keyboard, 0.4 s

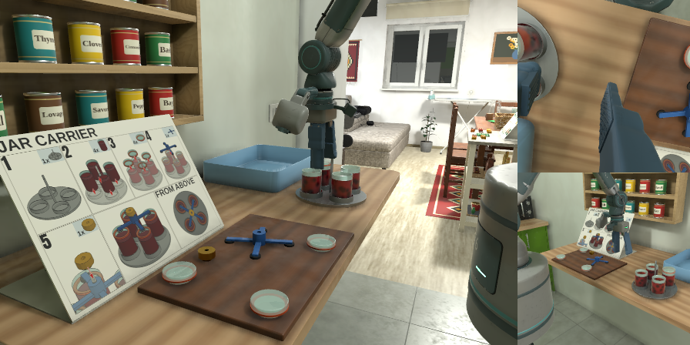R 145 212 919, 3 100 3, -52 4 -85, 67. Base. Camera 361, 0 25 97, 100 0 0

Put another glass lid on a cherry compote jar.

> a13 f17 s96 k1 q1 j1
